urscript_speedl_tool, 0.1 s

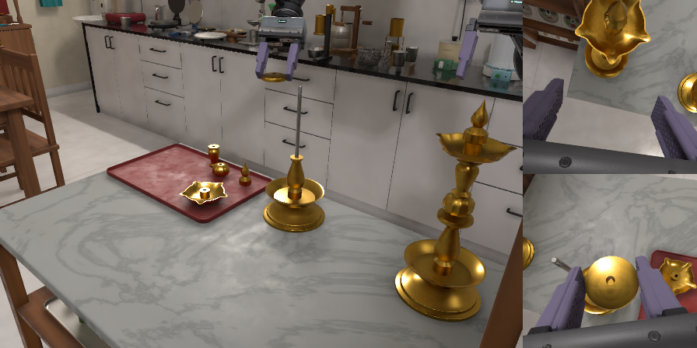R 30 203 894, -20 71 -67, -96 0 28, 54. L 379 156 680, -24 91 -34, -81 1 59, 94. Base. Camera 524, 0 44 90, 100 -1 0

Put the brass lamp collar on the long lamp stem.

speedl(in_tool([0.117, -0.166, 0.025, 0.26, 0.00, -0.25]), a=5) # right
rq_move(136) # right
speedl(in_tool([0.000, 0.000, 0.000, 0.00, 0.00, 0.00]), a=5) # left
rq_move(0) # left
set_base([0.000, 0.000, 0.00])
